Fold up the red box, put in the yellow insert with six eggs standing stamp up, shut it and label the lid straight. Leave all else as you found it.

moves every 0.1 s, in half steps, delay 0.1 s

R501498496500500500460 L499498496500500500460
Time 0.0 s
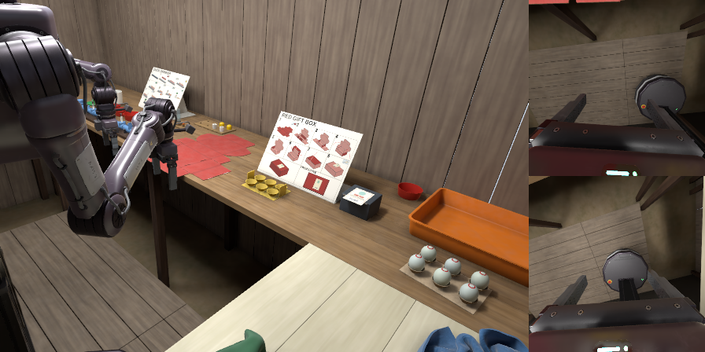C527 R429628483500600500560500420110e417605399 L354641567500600500560500420110e298545528

R513500488503500496460 L507498485500500500460
R532502476506500493460 L525498468500500500460
R546502465508500491500 L535498458
R551502462508500489500 L538496457498500498460e521472519
R551504462508500489460 L538498455498500498460e514504509
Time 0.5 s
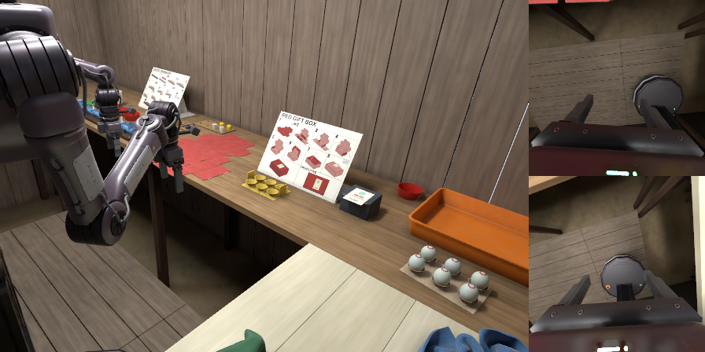C527 R437629478505600504560500420091e419606393 L361641561500600500560500420078e300542530

R555502460509500488461 L541500449498500498500e509544498
R560502457509500486500 L544500446e513556497
R567504453510500484500 L549500441498500500500e518554500
R584506442512500482500 L564500430496500497500e534554505
R596506432516500481500 L576502418e547550512
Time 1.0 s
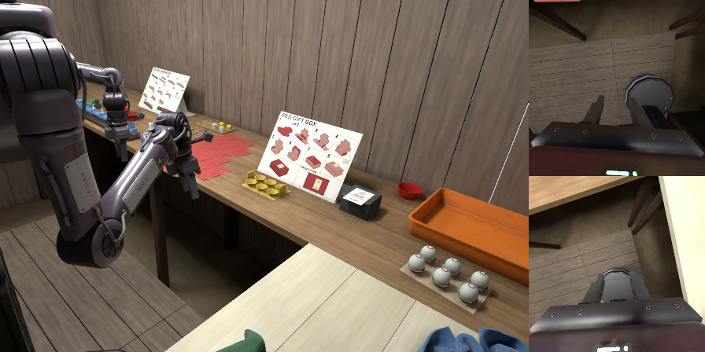C527 R454630467518597514560500420044e422607378 L374641547502600498560497420045e304550531

R598508431517500479500 L581502415498500498500e558544516
R598506431515500479500 L579500416496500497500e566536518
R600504433515500479500 L576502418e572532517
R590506439515502479500 L576504418496500497500e580528517
R569506451512502482500 L577502416496500497500e589518516
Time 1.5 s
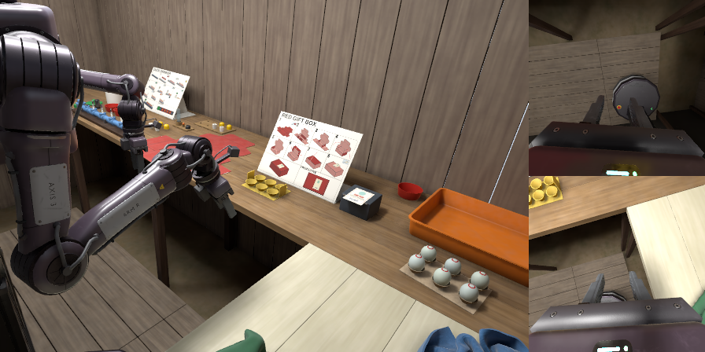C527 R482632448536589528560500420044e412605362 L397642524504600495560494420045e320561535

R546502467508500489500 L571502423e589510515
R522500482 L555500440498500498500e573498511
L535500458e550496506
L514498481e524498503
hold
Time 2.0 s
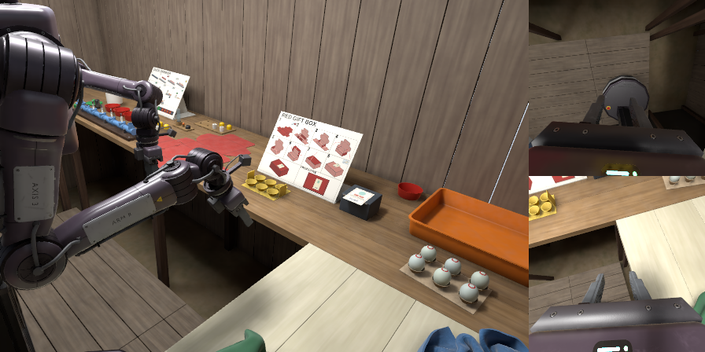C527 R491633443542585532560500420044e402606365 L412643508505600494559492420045e340563539

L496500497
hold
hold
L500498498
R498500498
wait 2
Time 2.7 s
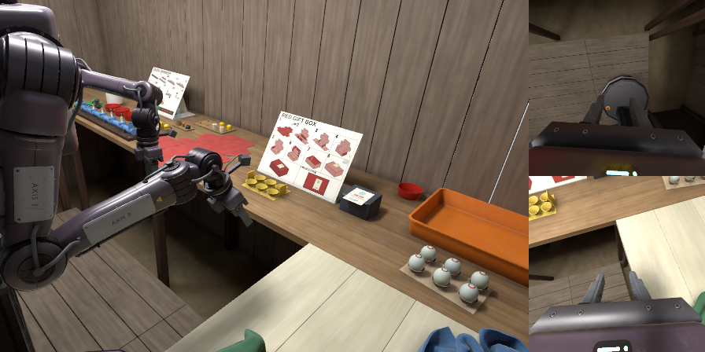C527 R491633443542585532560500420044e403606365 L412643508505600493559491420045e341563539

L498498498
Re515498489
Re527496477
Re534498476
Re540498476
R498498498e556496467
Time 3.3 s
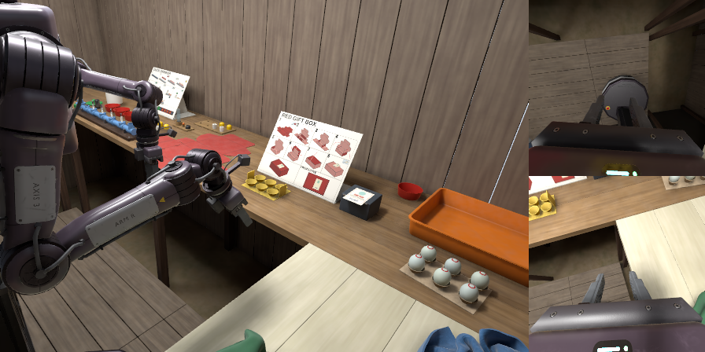C527 R491633443542585532560500420044e405605362 L412643508505600493559491420045e341563539

Re579492455
R502502492500500500500e564490468
Re554490479
Re557484479
R496498499e564478479
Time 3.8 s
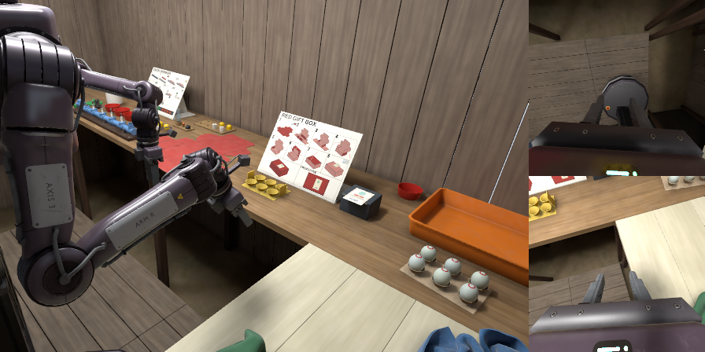C527 R491633442543585532560500420044e421602353 L412643508505600493559491420045e341563539

Re570472476
Re574466477
Re578458478
Re578450480 L498498498
Re575444483
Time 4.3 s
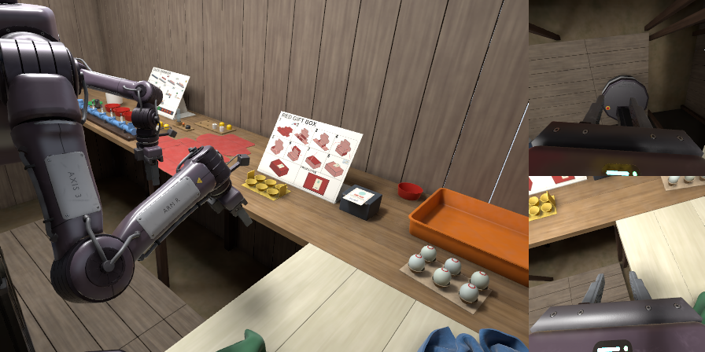C527 R491633443543585532560500420044e441593345 L412643508505600493559491420045e341563539

Re572440488
Re567440494
Re562440499
Re551448502
R498498498
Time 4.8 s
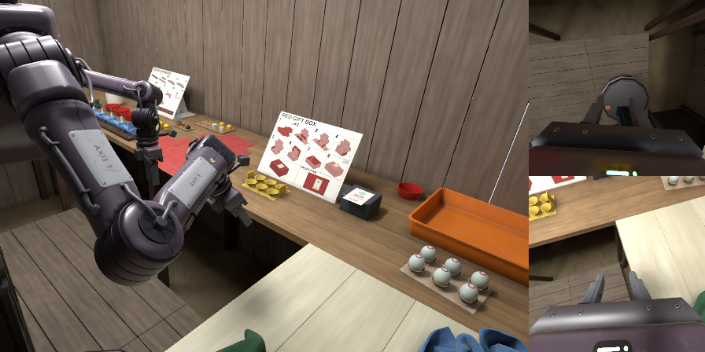C527 R491633442543585532560500420044e460576341 L412643508505600493559492420045e341563539

hold
hold
hold
B501501500
B502506501
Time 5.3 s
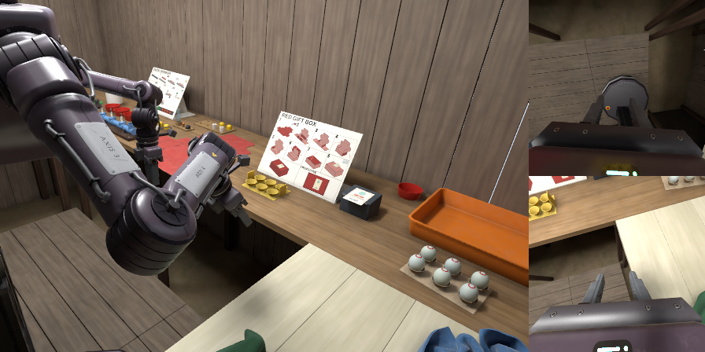C527 R491633442543585532560500420044e463573341 L412643508505600493559491420045e341563539

B505512502
B508518502
B510524503
B512530503
R498498502 B514535504
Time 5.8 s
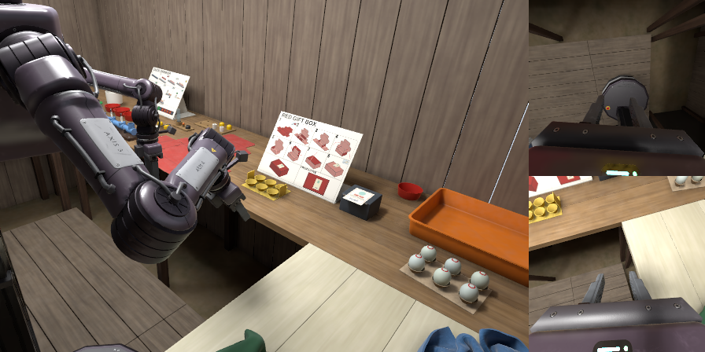C527 R489633451542585533560501420044e461573350 L410643516505600494560492420045e338563547

B516540505
B518545506
B520549506
B522553506
B524557506
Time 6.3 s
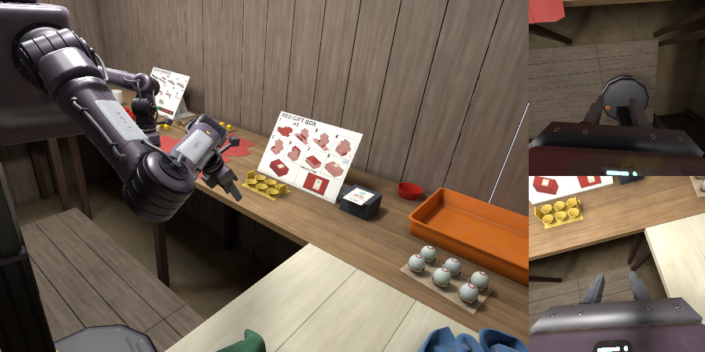C527 R482633478542585533562501422044e456573376 L401643541506600494562492422045e329563570

B524560507
B525562508
B526563508
B526565507
B526566508
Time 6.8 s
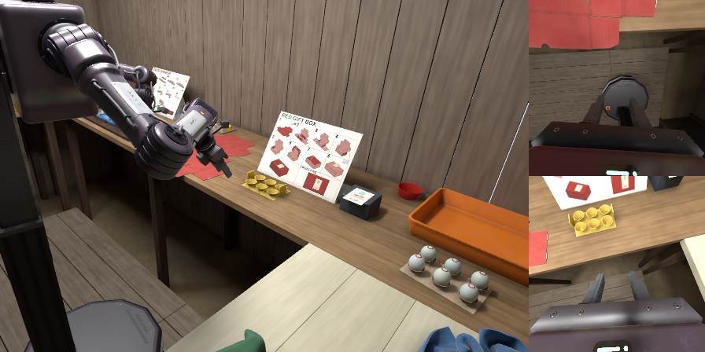C527 R471633516541585534564500423044e448573414 L389643577506600494564492423045e315563604

B527566508
B527565508
B526563507
L498496491500500500500 B525561507
L497496493 B524559507
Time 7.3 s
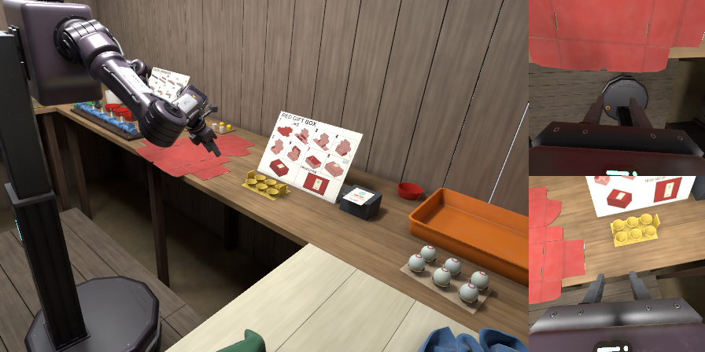C527 R457633558540585535566500425044e437573455 L373643617506600494566491425045e299563641

B523557507
B522554507
B520550506
B519546505
B517541505
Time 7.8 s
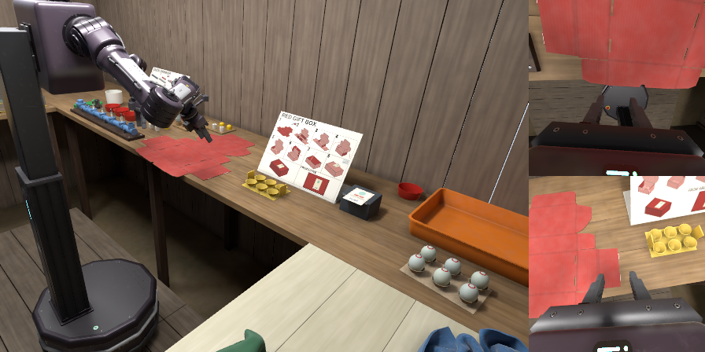C527 R444633593539585536568500427044e428573489 L359643650506600493568491427045e285563672

B514536505
B512530503
B510524502
B508518502
B505512502
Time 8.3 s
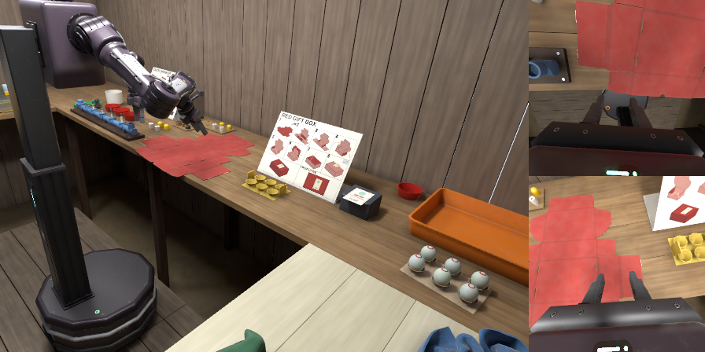C527 R437633613538585537569500428044e421573509 L351643669506600494569491428045e276563690

B503507501
hold
hold
hold
hold
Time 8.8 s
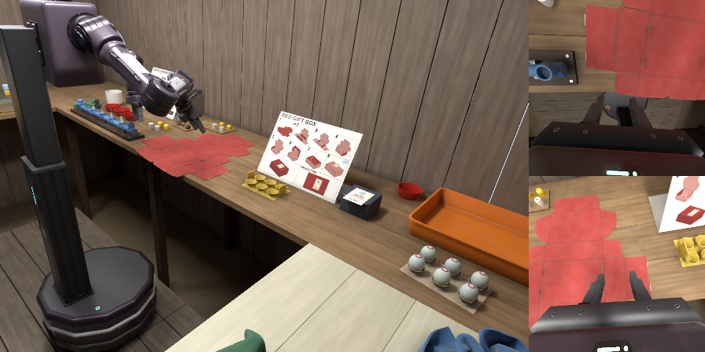C527 R435633617538585537570500428044e420573513 L348643672506600494569491428045e274563694

hold
hold
hold
hold
hold
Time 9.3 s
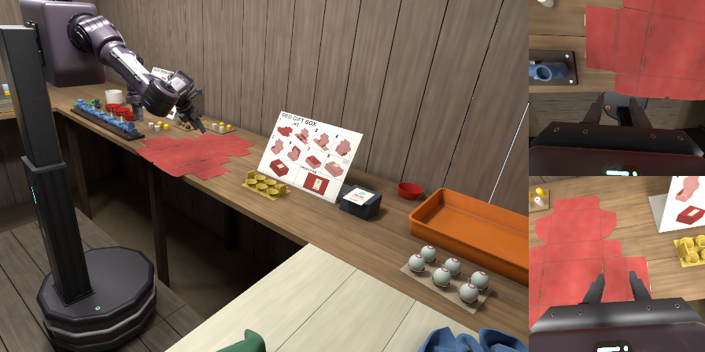C527 R435633617538585537570500428044e420573514 L348643672506600494569491428045e274563694

R460528486491494523500 L512526480500502500500e522506501
R423556469480488545500 L521550468500504500500e540508502
R421566447469494551500e506518538 L515536477e530506502
R436560427463500548500e521496537 L506510493
R454544429466504536500e525484528
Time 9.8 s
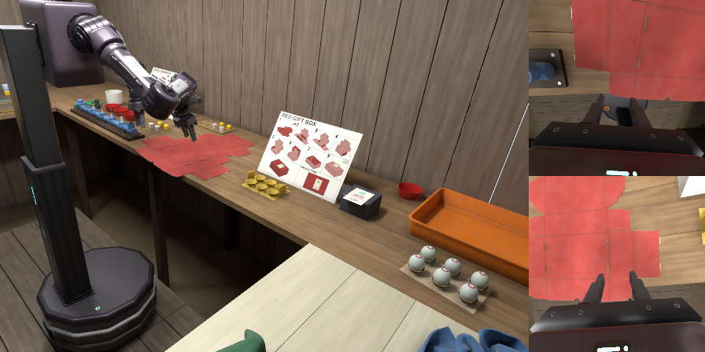C527 R423643611513596526572509431044e420576518 L352650668506600494568492427045e279564694

R471530443473506523500e520486523 L496498497
R487514467485504511500 L496498497
hold
hold
hold
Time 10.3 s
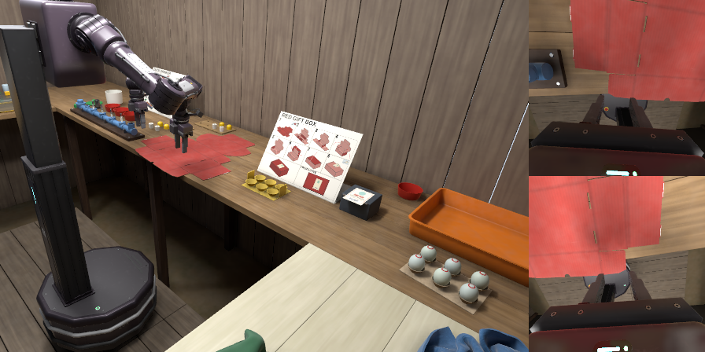C527 R416650599494600507568509427044e424573521 L352650668506600494568491427045e279564694

hold
hold
R498500500
L496498499
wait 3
R498502500 L498504500
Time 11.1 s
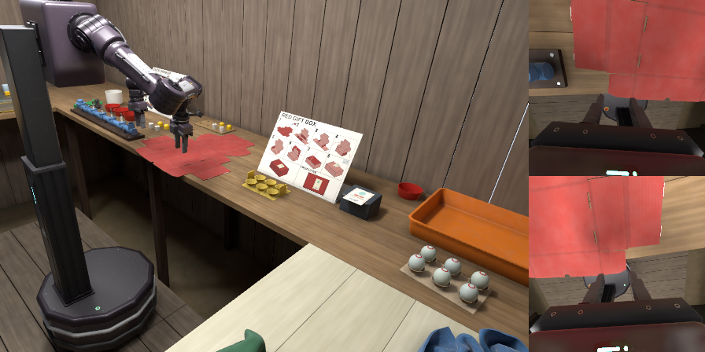C527 R416650599494600507568509427044e424573522 L352650668506600494568491427045e279564694

R498516500e501518506 L498516500e504518501
R496532497e501536506 L498532498e504534501
R498544498e501544504 L498544498e504544501
R500550500e499546504 L500548500e502546498
R498548500e499546506 L498548500e502544498
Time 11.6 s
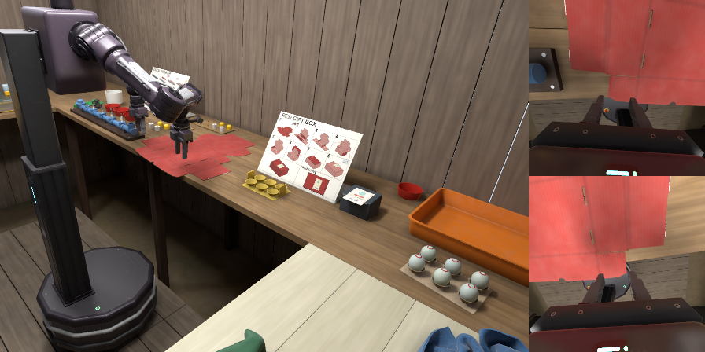C527 R416659599494600507568509427044e424580522 L352658668506600494568491427045e279571694

R498540500500500500500e501544504 L498542498e502542500
R498528498e503540505 L498530500e502540500
R498512498e503526505 L498512500e502524502
hold
hold
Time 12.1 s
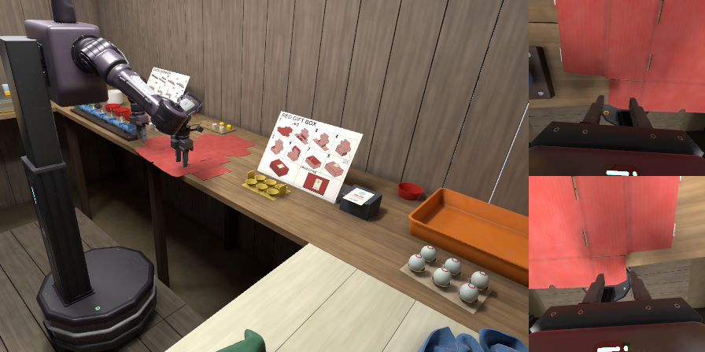C527 R416667599494600507568509427044e424590522 L352667668506600494568491427045e279581694

R498500500
hold
R498502500 L500502500
R504530503e504496509 L504530503
R509564506e511492517 L509564506
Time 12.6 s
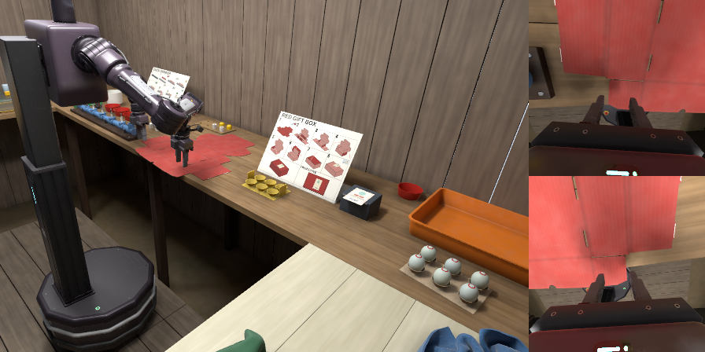C527 R416668600494600507568509427044e424590522 L352668668506600494568491427045e279581694

R509558504e507498516 L509560506
R504534501e500504508 L504536503
R498518498 L498518498
R496510497 L497510495
R496510497 L496510497
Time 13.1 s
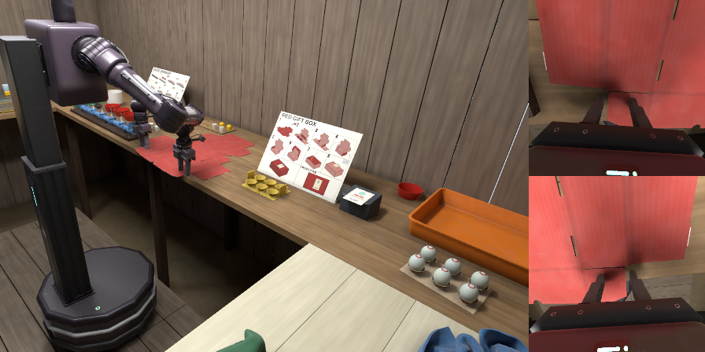C527 R418678601495600507568509427044e425589524 L354678669506600494568492427045e281585692

hold
hold
R486506507 L505506487
R481502514 L513502478
R481500514 L513500478
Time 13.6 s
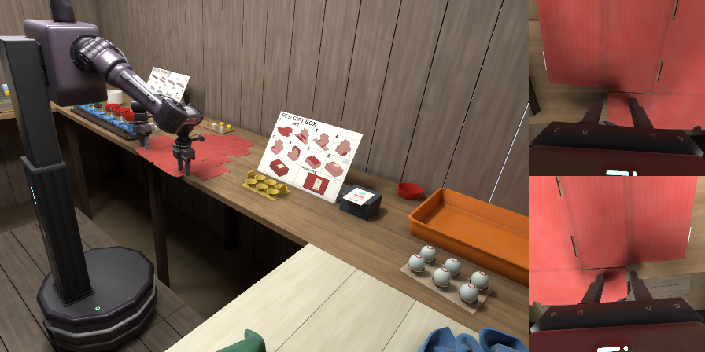C527 R417679601495600505568507427046e425590526 L354678669505600495568493427047e283586692

R486500509 L507500485
R488494508 L504494489497500495500
R488488508 L504488489
R488478510506498501500 L506478489499500496500
R485470511506498499500 L509470486499500494500
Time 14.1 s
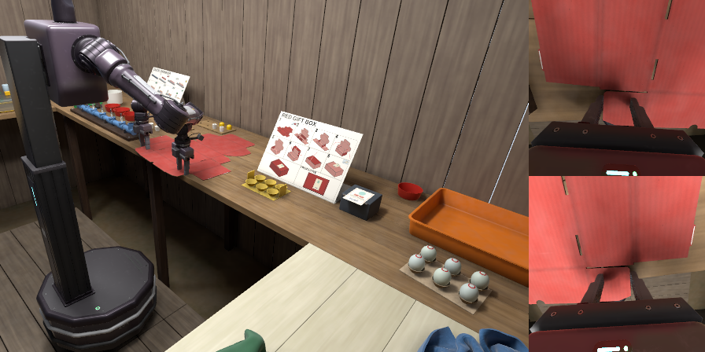C527 R416677602496600505568507427047e425591527 L355677668505600496568493427048e284586692

R483460515507500497500 L514460482500500492500
R479454520509500498507e511484504 L519452477500500492507
R469450530516500503500e514476501 L527448467497502485500
R461448541521498508500e509482494 L538448457492502480500
R448458552526496512500 L548458445485502474500
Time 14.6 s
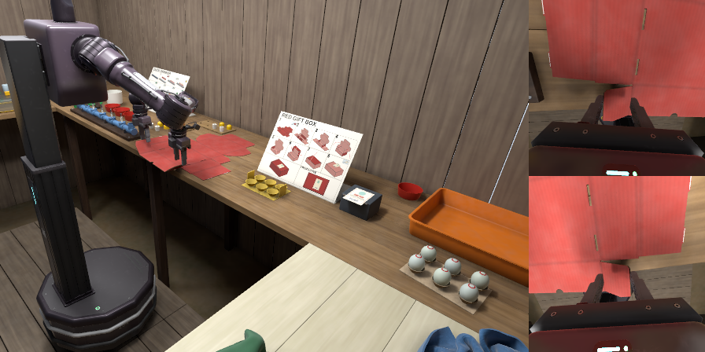C527 R413665605498599511569510428048e428586526 L358665664511599498567491427049e283583693

R440476561532498515500 L556476436482502470500
R437500565533498519500 L559502433478504469500
R443526560530496523500 L554528438478504471500
R453548547526494524500 L543550452476504477500
R464560533521496519500 L530560463479504483500e481528484
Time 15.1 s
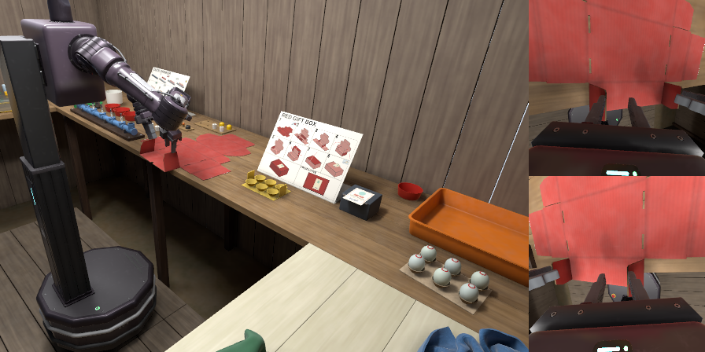C527 R398659620485592535568536436044e426587524 L372660648534592483560464428045e282585692

R468540534516498512500 L531538468487502485500e499520487
R473534521 L518534471494500491500
R479536512 L507536477
R487536505502500500500 L504534489
R495522503 L503524496500500500500
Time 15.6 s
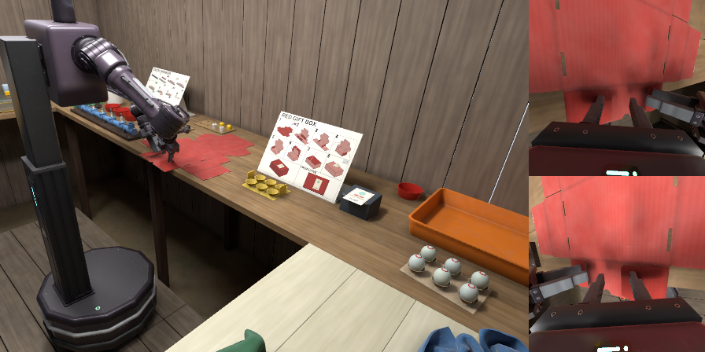C527 R392672627477588542566546440045e422595525 L378672642541587474556454431045e281593688

R498512502
hold
hold
hold
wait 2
R498504500500500502500 L500504500
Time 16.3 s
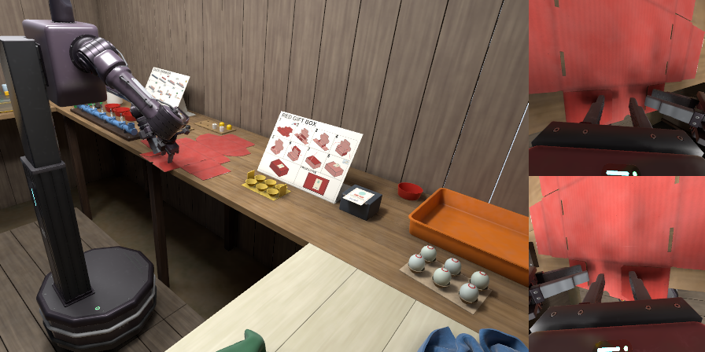C527 R392673627478588542566545440044e421596525 L378673642541588475556454431044e282593687

R513462488494500499500 L489464514503500507500
R532418474487502495500e530460502 L479420534507500514500
R558408475483502492500e536452514 L481408559509498514500
R577430481481500492500e531462527 L488430579509498516500
R601466497481502492500e526474542 L503466601508498518500
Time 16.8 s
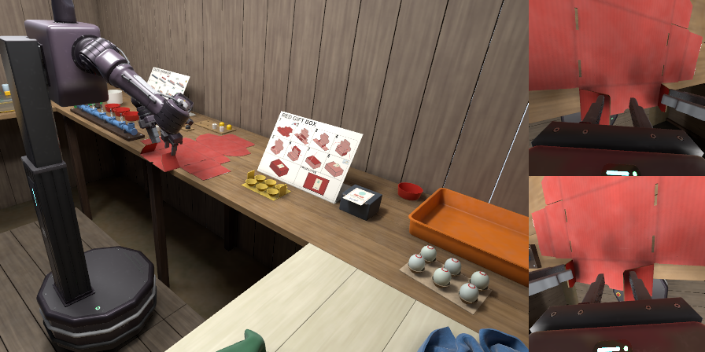C527 R400660623481592535567538436045e426589526 L375660650534592479560462429045e283587691

R616500510481502492500e531468558 L521498617510498519500
R621516519481500492500e534458571 L530514621510500519500
R620520523481502492500e528460579 L533520617508500518500
R612528530482502490500e515474593 L539530608510498519500
R602536538484502490500e500488606 L543540595511498517500e603478485
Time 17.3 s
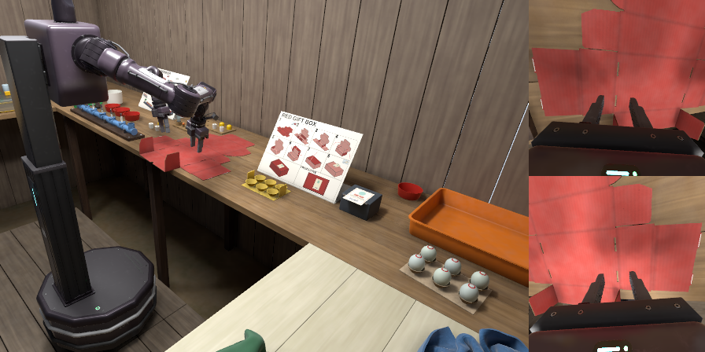C527 R431660627488598518568521430045e434579542 L381659681517598487565479427045e296580694

R588538537487502493500e488500606 L542540584508498512500e602466481
R577538532491500494500e479504600 L539536576507498508500e602466472
R562540527493500494500 L534534564505500505500e596480459
R541542519 L523538546504500501500e579502453
R521540508 L511540525
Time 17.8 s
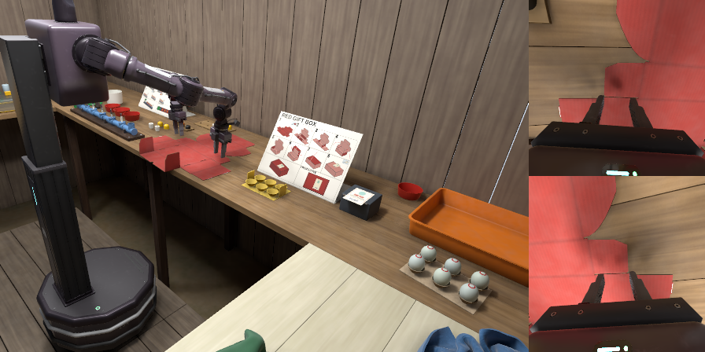C527 R455671637493600506568509428045e431578568 L392671704506600492568490427045e322573688

R504532501 L501530506
R496522497 L496520497
R495512497 L495512497502500500500
R496506497 L495506497
hold
